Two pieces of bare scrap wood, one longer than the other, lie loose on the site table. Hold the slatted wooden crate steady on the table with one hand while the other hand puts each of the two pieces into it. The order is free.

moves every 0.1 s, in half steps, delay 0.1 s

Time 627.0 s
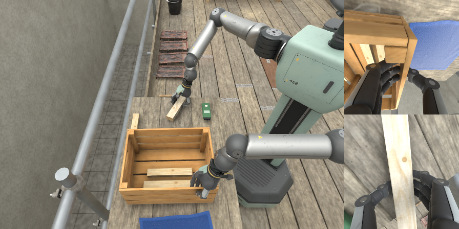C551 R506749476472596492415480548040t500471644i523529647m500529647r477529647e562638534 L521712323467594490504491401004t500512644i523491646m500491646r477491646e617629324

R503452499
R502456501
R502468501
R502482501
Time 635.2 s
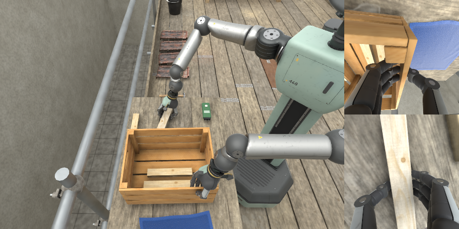C551 R485753454474596487408479533040t500470645i523527646m500527647r477527646e539639514 L521712323467594490504491401004t500512644i523491646m500491646r477491646e617629324

R501466498
R502458501
R504452502
R503454499
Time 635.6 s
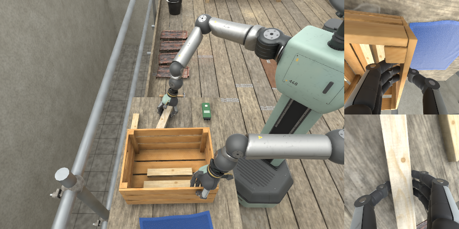C551 R485746454474596487408479533040t500470645i523527646m500527647r477527647e541637517 L521712323467594490504491401004t500512644i523491646m500491646r477491646e617629324

R503464499
R502476501
R502486501
R503494499
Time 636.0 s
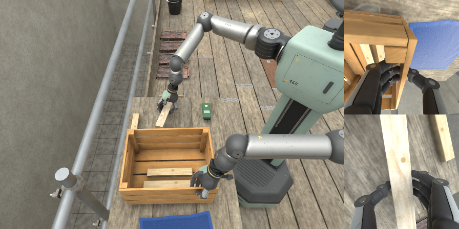C551 R485740454474596487408479533040t500470645i523527646m500527647r477527647e543636518 L521712323467594490504491401004t500512644i523491646m500491646r477491646e617629324

hold
hold
R503480499
R504462497500498500500
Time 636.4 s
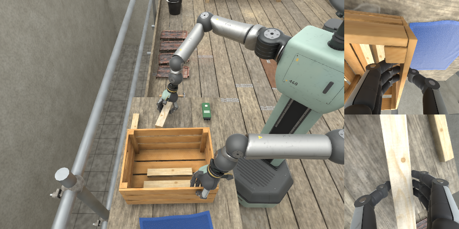C551 R485738453474596487408479533040t500470645i523527646m500527647r477527647e543636518 L521712323467594490504491401004t500512644i523491646m500491646r477491646e617629324

R503444493500494500500
R503430488500488500500
R503414479500478500500
R502404472501472503500
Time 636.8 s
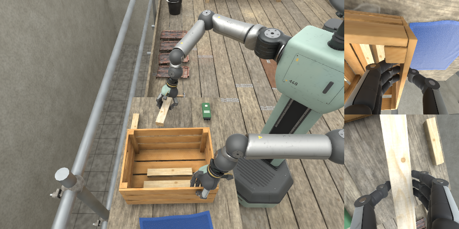C551 R485725451475596485405480524040t500470645i523527646m500527647r477527647e544634520 L521712323467594490504491401004t500512644i523491646m500491646r477491646e617629324

R504400464497468505500
R504406458495468506500
R503414451492468512500
R503422442491468515500
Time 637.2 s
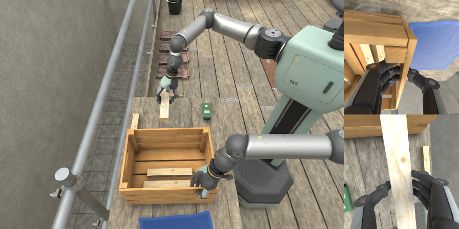C551 R485705441475594475403474502040t500470645i523527646m500527647r477527647e544633520 L521712323467594490504491401004t500512644i523491646m500491646r477491646e617629324

R504428431491468515500
R503438418493466514500
R501454408496466509500
R500468401500468504500
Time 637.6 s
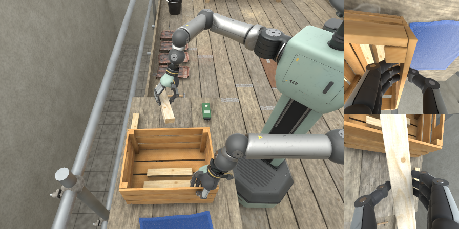C551 R485692424474589464409465480040t500470645i523527646m500527647r477527647e539632514 L521712323467594490504491401004t500512644i523491646m500491646r477491646e617629324

R500478396504468502500
R501482394504466500500e449470412 Le497502505
R502486397504466500500e454462405
R500484396506466501500e457470398
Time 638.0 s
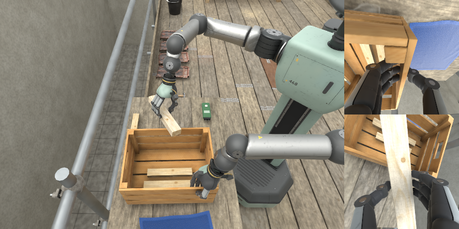C551 R484688401483591461417466456040t500470645i523527646m500527647r477527647e528627495 L521712323467594490504491401004t500512644i523491646m500491646r477491646e618629324

R503494395508466497500e460480382
R503500395508468497500e470474380
R502510397508468497500e479472371
R501522399509468495500e489478364
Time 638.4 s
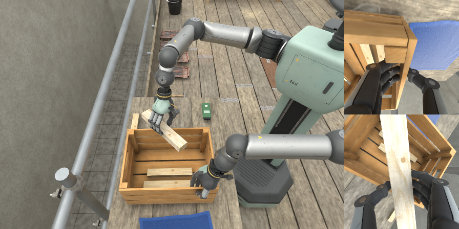C551 R484690378495593465430471435040t500470645i523527646m500527647r477527647e521621470 L521712323467594490504491401004t500512644i523491646m500491646r477491646e617629324

R501544412509476495500
R502564426508484497500
R502582448505492498500
R504592464
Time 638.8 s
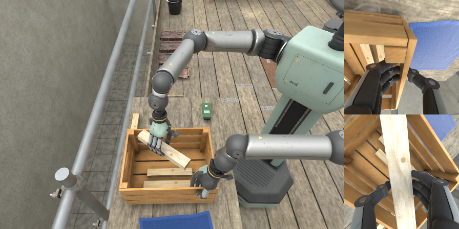C551 R484704362503596471439478424040t500470645i523527646m500527647r477527647e522624446 L521712323467594490504491400004t500512644i523491646m500491646r477491646e617629324

R503594479
R503590488
R503582493500502500500
R504570495
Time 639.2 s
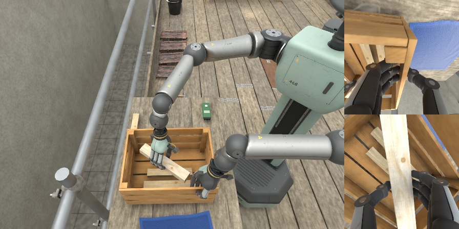C551 R484724358503596471438479424040t500470645i523527646m500527647r477527647e522635440 L521712323467594490504491401004t500512644i523491646m500491646r477491646e618629324

R504558497
R503546499500500500500
R504532502
R505520503
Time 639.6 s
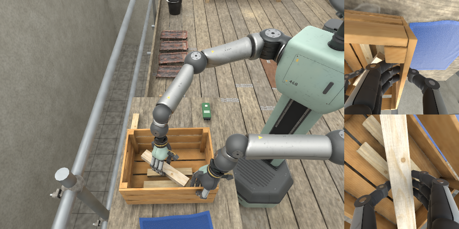C551 R484735358503596471438479424040t500470645i523527646m500527647r477527647e523641438 L521712323467594490504491401004t500512644i523491646m500491646r477491646e617629324

R504508500
hold
hold
R504496502
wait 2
R504496502
